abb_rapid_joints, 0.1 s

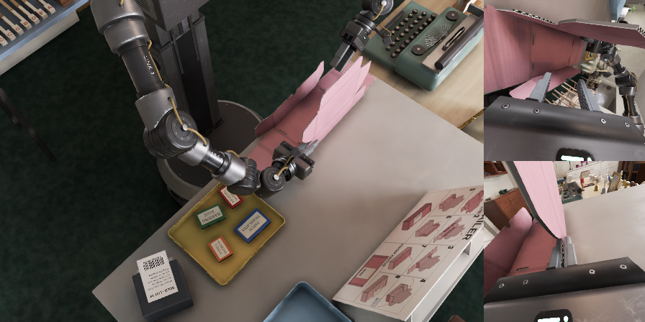R joints 60 24 -116 58 18 49 -114, 550 -48 45, -4 97 -24, 100 4 -1, 2. L joints 77 54 -116 106 -12 20 -39, 456 172 119, 3 -84 -54, 0 -54 84, 50. Torso joints 865. Camera 969 -687 1270, -38 32 -87, 72 69 -6
T_ROB_R: MoveAbsJ [60.3,23.5,-116.5,58.4,18.3,48.7,-114.4], vmax, fine, tool0;
T_ROB_R: g_MoveTo 2.5;
T_ROB_L: MoveAbsJ [76.6,53.6,-116.2,105.9,-11.8,20.0,-38.9], vmax, fine, tool0;
T_ROB_L: g_MoveTo 50.3;
Set_torso [865.1];

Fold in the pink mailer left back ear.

T_ROB_R: MoveAbsJ [60.4,23.4,-116.6,58.3,18.2,48.5,-114.6], vmax, fine, tool0;
T_ROB_R: g_MoveTo 0.0;
T_ROB_L: MoveAbsJ [75.8,56.6,-119.2,99.3,-6.6,31.3,-69.4], vmax, fine, tool0;
